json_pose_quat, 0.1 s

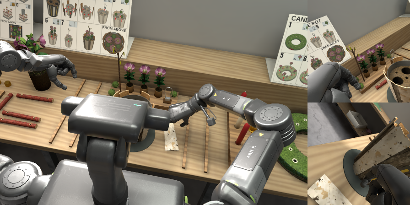R 494 -105 934, 11 12 -99, -37 93 8, 38, tips 15 10 114, 15 84 115, 7 43 74, -10 40 66, -21 40 60. L 420 286 1179, 5 -39 -92, -94 29 -17, 26, tips 15 -18 124, 15 -75 125, 7 -44 74, -10 -40 66, -22 -39 59. Base. Camera -194 -88 1796, 68 8 -73, 17 -98 6
{"right": {"position": [0.494, -0.105, 0.934], "rotation": [0.063, -0.184, 0.980, 0.051], "gripper": 0.038, "thumb": [0.015, 0.010, 0.114], "index": [0.015, 0.084, 0.115], "middle": [0.007, 0.043, 0.074], "ring": [-0.010, 0.040, 0.066], "little": [-0.021, 0.040, 0.060]}, "left": {"position": [0.420, 0.286, 1.179], "rotation": [0.096, 0.572, -0.796, 0.173], "gripper": 0.026, "thumb": [0.015, -0.018, 0.124], "index": [0.015, -0.075, 0.125], "middle": [0.007, -0.044, 0.074], "ring": [-0.010, -0.040, 0.066], "little": [-0.022, -0.039, 0.059]}, "base": [0.000, 0.000, 0.000]}

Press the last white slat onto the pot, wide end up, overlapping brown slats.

{"right": {"position": [0.498, -0.098, 0.909], "rotation": [0.012, -0.130, 0.991, 0.010], "thumb": [0.015, 0.011, 0.115], "middle": [0.007, 0.044, 0.073], "ring": [-0.010, 0.040, 0.065]}, "left": {"position": [0.420, 0.287, 1.179], "index": [0.016, -0.074, 0.125], "middle": [0.007, -0.044, 0.073], "little": [-0.022, -0.039, 0.060]}}
